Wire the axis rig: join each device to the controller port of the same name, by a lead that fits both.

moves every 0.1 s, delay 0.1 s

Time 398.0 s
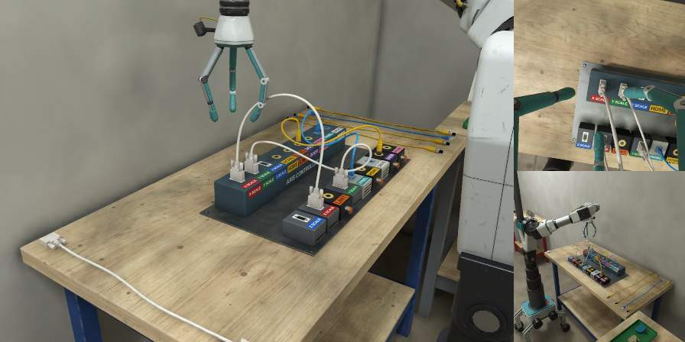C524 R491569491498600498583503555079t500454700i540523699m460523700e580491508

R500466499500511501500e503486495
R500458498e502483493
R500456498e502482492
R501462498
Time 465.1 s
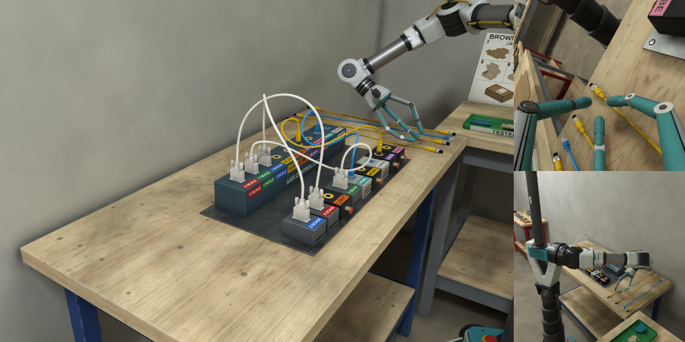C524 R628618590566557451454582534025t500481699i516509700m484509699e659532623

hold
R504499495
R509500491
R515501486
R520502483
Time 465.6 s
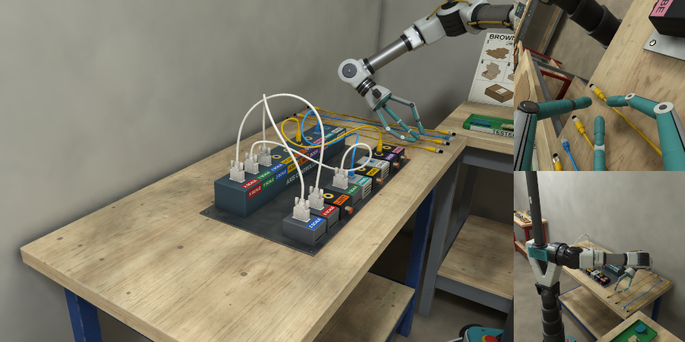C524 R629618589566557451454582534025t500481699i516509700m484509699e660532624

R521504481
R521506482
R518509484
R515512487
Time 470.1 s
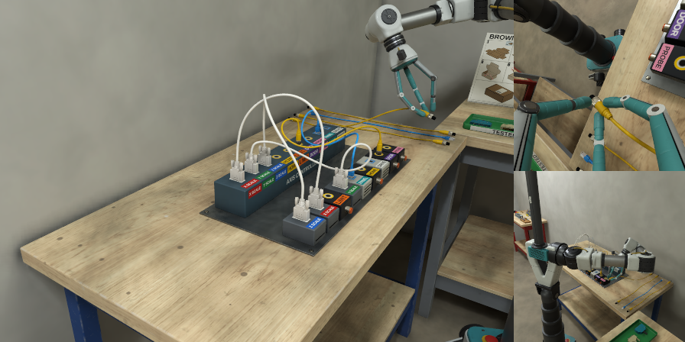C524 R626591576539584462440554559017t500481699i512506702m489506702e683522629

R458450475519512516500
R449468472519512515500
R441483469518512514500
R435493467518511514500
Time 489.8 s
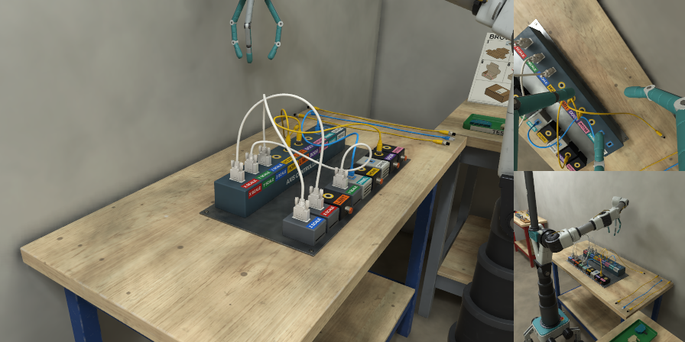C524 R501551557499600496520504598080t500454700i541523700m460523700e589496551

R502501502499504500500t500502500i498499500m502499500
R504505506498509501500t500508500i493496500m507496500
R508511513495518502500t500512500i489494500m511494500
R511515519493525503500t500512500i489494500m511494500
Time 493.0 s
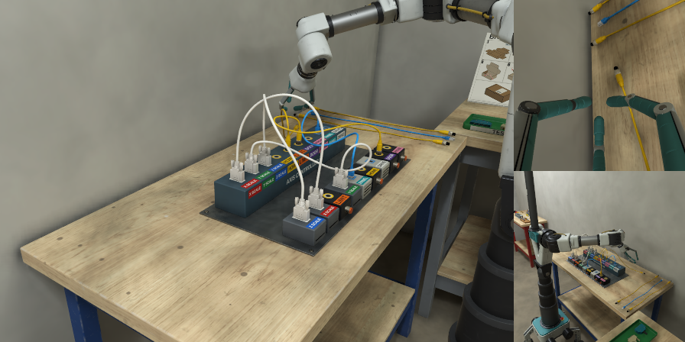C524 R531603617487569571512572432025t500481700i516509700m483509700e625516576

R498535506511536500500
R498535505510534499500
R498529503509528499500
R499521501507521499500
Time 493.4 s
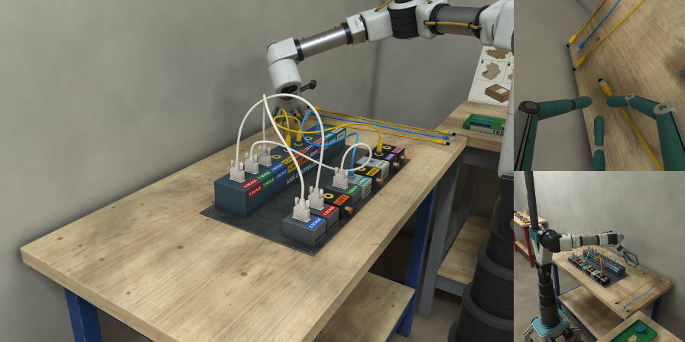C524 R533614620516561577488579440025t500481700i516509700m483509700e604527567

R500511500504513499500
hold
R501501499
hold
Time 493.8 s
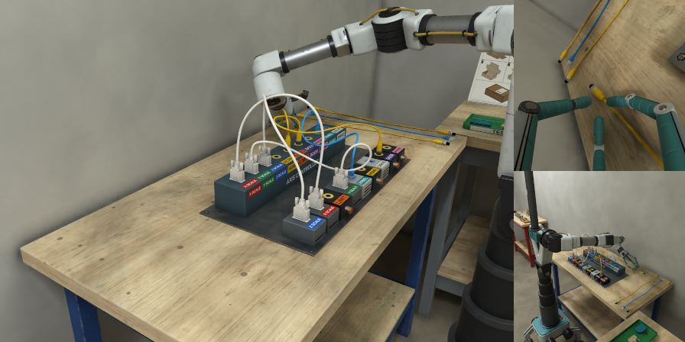C524 R533618621529557577480582446025t500481700i516509700m483509700e593534559

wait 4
R501498499
R501497499
hold
hold
hold
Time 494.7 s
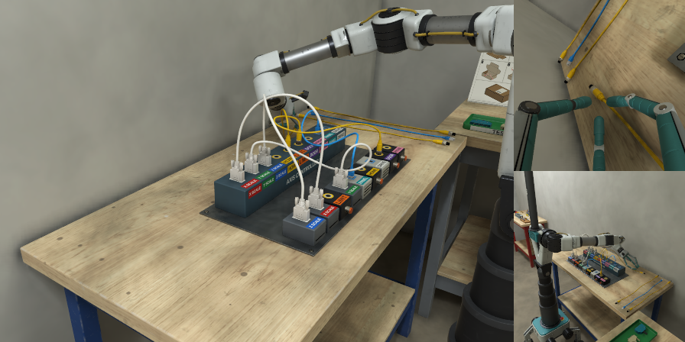C524 R533618621529557577480582446025t500481700i516509700m483509700e593535559

R502499505
R505500511
R509502520
R511504526
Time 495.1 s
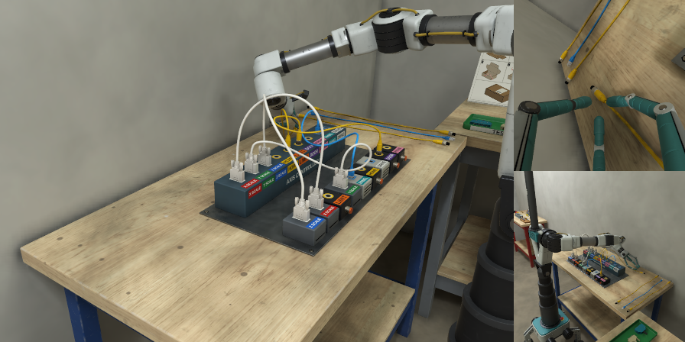C524 R534618623529557577480582446025t500481700i516509700m483509700e593535559

R511508526
R510511523
R508513517
R506513511
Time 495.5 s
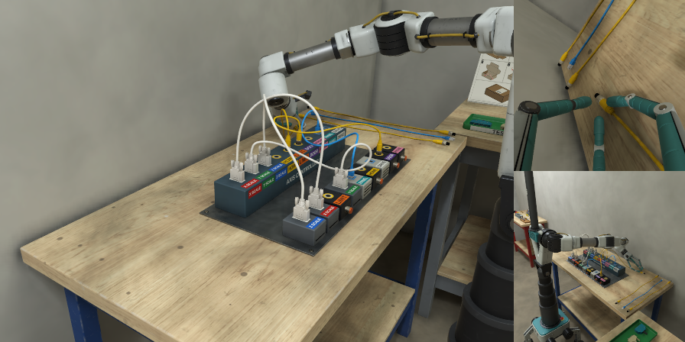C524 R537621631529558577480582446025t500481700i516509700m483509700e595536560

R503510505
R501507501
hold
Rm500501500
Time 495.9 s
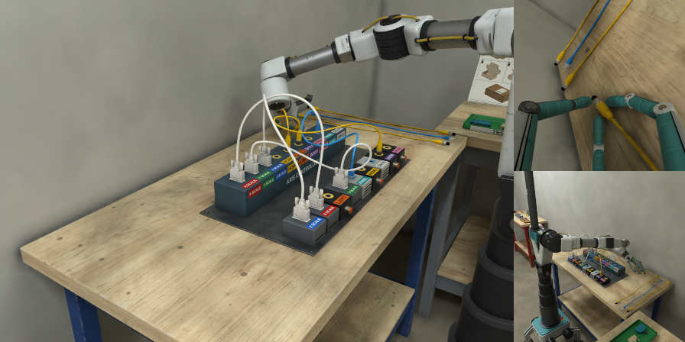C524 R538624633529557577480582446024t500481700i516508700m484508700e595539560

R501501499
Ri501503500m500503500
hold
Rm500504500
Ri485494499m511496501
Ri485495499m515494499
hold
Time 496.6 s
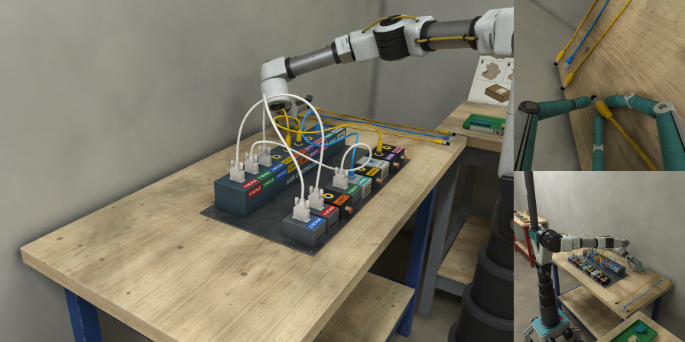C524 R538625633529557577480582446020t500481700i513507699m486507699e594540560

Ri491499498m511500498
Ri490500498
hold
hold
Ri490499497
Rm511501497
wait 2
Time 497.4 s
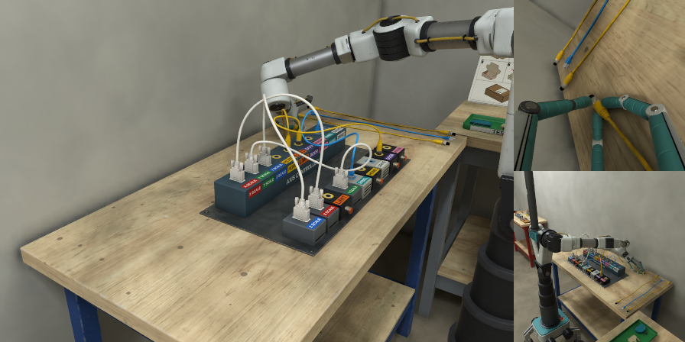C524 R538625633529557577480582446016t500481700i511504701m488504701e595540560

R501493499499500501500
R501486499498500501500
R501476499497500501500
R501470499496500502500
R500469499496500502500
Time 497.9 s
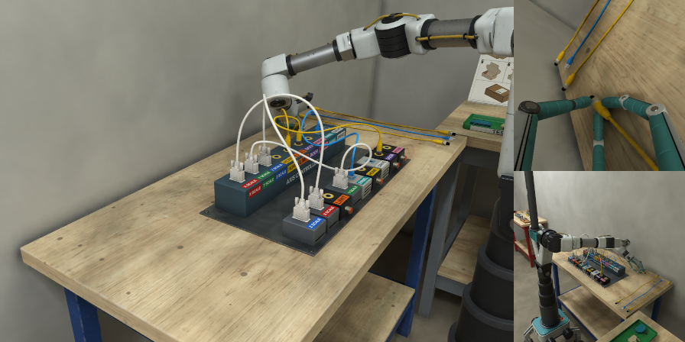C524 R538622633528559576479581445017t500481700i511504701m488505701e596538561

R501474499496500501500
R500482499
hold
hold
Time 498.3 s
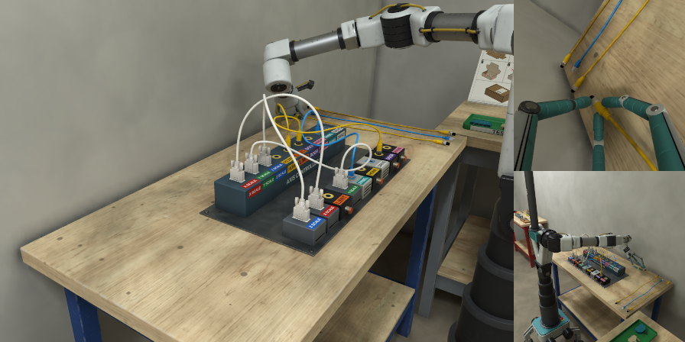C524 R538615633527562573478578441017t500481700i511504701m488505701e599532564

hold
hold
hold
R500494497497498502500
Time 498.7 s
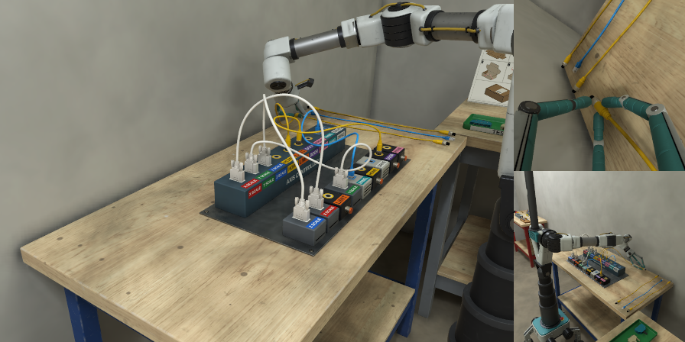C524 R538614633527563573478578441017t500481700i511504701m488505701e599532564

R498490495492496503500
R495481491485492505500
R491474486479488506500
R483465478477484506500
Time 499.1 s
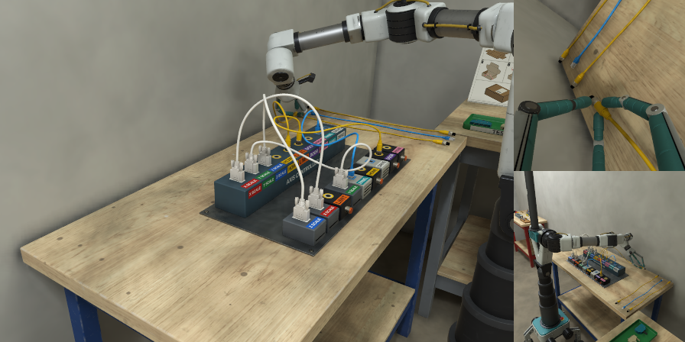C524 R537612632522570568479571433017t500481700i511504701m488505701e603529566

R477459470477481505500
R469454461480478504500
R465451455483477502500
R462449451486476501500
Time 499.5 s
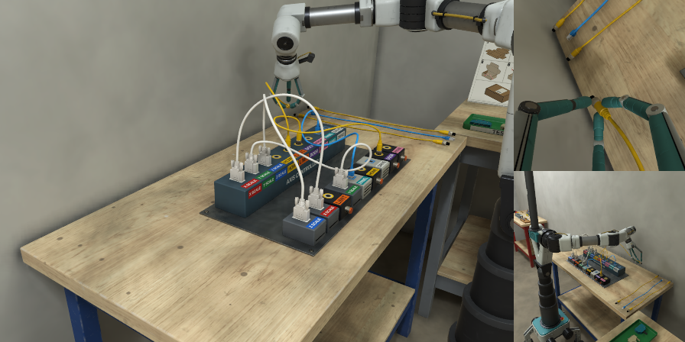C524 R528601622506585552491552415017t500481700i511504701m488505701e611523571

R461448450487475500500
R460450449488474499500e485481491
R461452447488473498500e481482488
R462456444490471498500
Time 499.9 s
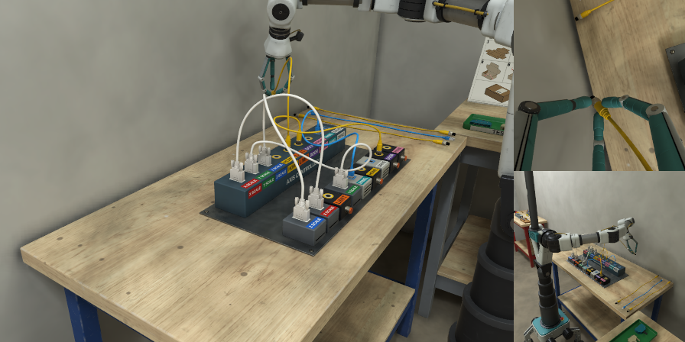C524 R515586606494592539515540410017t500481700i511504701m488506701e610517570

R462460440492469498500
R464463438495467498500
R464465437496466498500
R464465436496465498500
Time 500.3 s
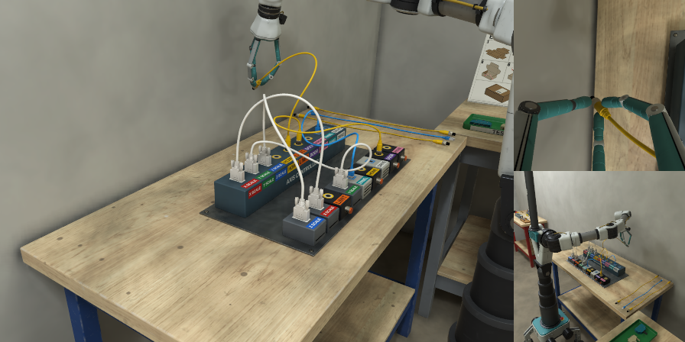C524 R503574587485595528546531417017t500481700i511504701m488506701e604511566

R465466436496465497500
R468467438497465497500
R473469441497464496500
R481471446497464495500
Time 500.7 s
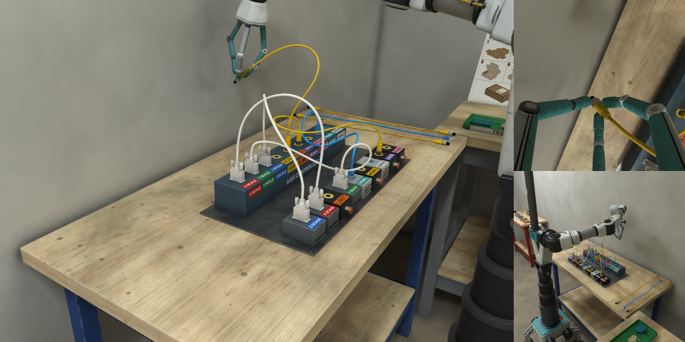C524 R491564567480596517574527439017t500481700i511504701m488506701e596508560

R487473449497463495500
R491474452497463494500
R493475453498463493500
R493474452499463493500
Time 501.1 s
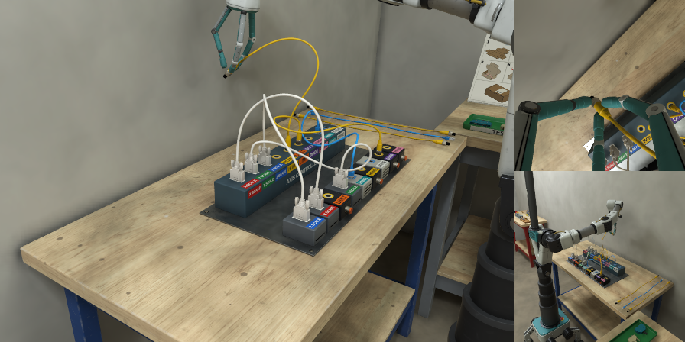C524 R487556551481598506594520472017t500481700i511504701m488506701e589505553

R494475451499463493500
R496476452500463493500
R500479454501463493500
R507482456502462493500
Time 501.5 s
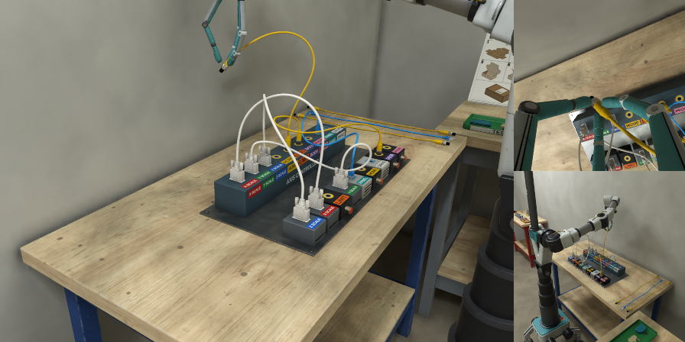C524 R485549536488599499599512511017t500481700i511504701m488506701e581501544

R515487459502462494500
R522490461502462495500
R524493465502465495500
R519495475502474497500
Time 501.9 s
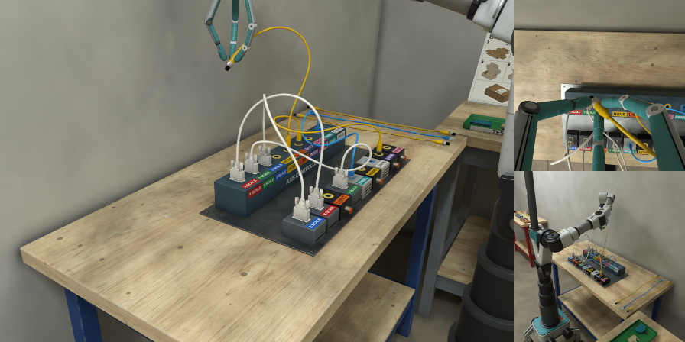C524 R490545524495600498587506549017t500481700i511504701m488506701e578499539

R512497485
R505498493
R502499497500498499500
hold
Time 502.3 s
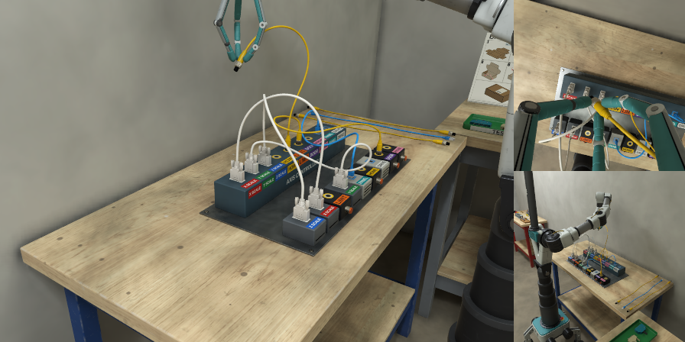C524 R494544519497600499577503564017t500481700i511504701m488506701e579498540

hold
R509497487501489499500
R517495477502478498500e503492501
R525494468504468497500e507487502
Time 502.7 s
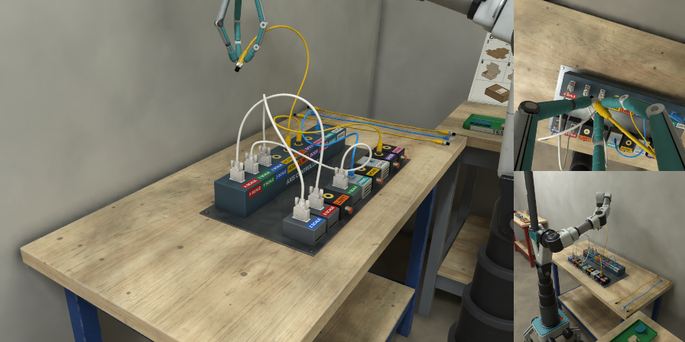C524 R495544518498600499573502568017t500481700i511504701m488506701e579498540

R529494465504464497500e509481502
R532497465505463497500e511482504
R535499468505463497500e515479506
R537501470505463497500e516480507
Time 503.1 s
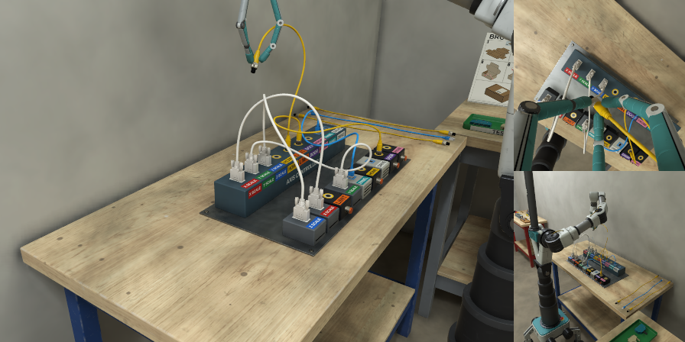C524 R502542509501600503548497588017t500481700i511504701m488506701e582493541

R540502471505462498500e516484509
R541503472506462498500
R541504473506463499500
R542504473506463500500
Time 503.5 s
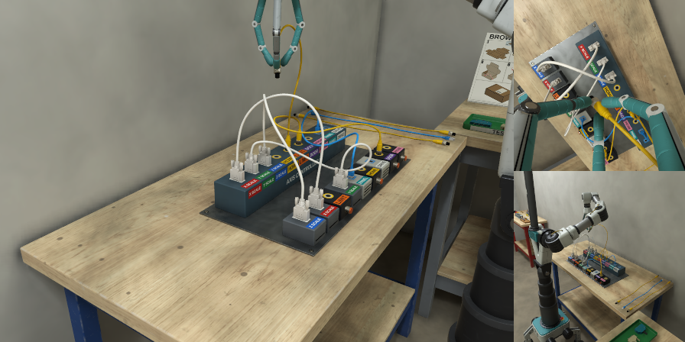C524 R516543500500599510504490599017t500481700i511504701m488506701e587487543

R542505474506463500500
R543510474508464501500
R544516475509464503500
R545524476511465505500
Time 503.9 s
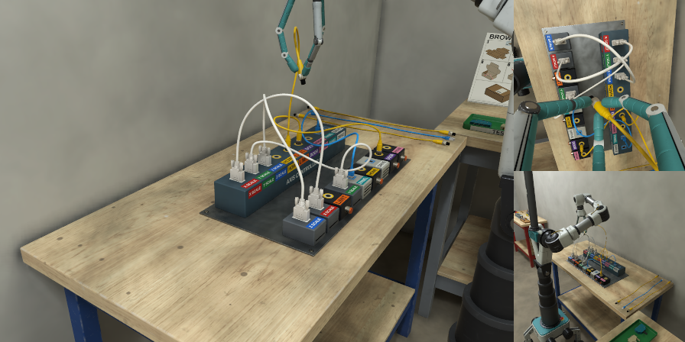C524 R528546493493598517465482592017t500481700i511504701m488506701e591486547

R545531478513467508500
R541538481513472509500e507500507
R535544484512477509500
R524550488509485508500
